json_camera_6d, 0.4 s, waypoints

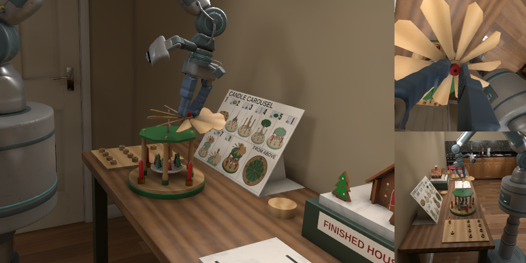R -35 -54 1090, -28 94 17, -73 -9 -68, 21. Base. Camera 481, 5 -97 -25
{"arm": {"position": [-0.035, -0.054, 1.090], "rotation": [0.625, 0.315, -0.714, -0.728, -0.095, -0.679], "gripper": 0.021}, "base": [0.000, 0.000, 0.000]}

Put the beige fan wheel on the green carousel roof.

{"arm": {"position": [-0.084, -0.108, 1.186], "rotation": [0.698, 0.239, -0.675, -0.676, -0.090, -0.731], "gripper": 0.015}, "base": [0.000, 0.000, 0.000]}
